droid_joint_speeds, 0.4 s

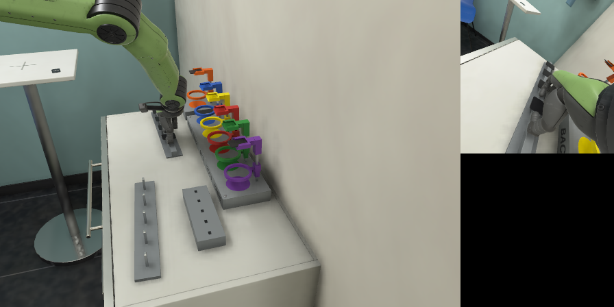R joints -54 81 76 19 75, 295 -573 15, 0 0 -100, 99 14 0, 24, tips 16 20 106, 17 74 107, 6 44 75, -10 40 66. Torso joints 825. Base. Camera -719 -591 602, 83 -14 -54, -17 -99 0

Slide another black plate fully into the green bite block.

[0.00, 0.00, 0.00, 0.00, 0.00, 0.81, 0.003, 0.010, 0.000, 0.000, -0.011, -0.001, 0.000, 0.000, 0.000, 0.000, 0.000, 0.000, 0.000, 0.000, 0.000, 0.000]
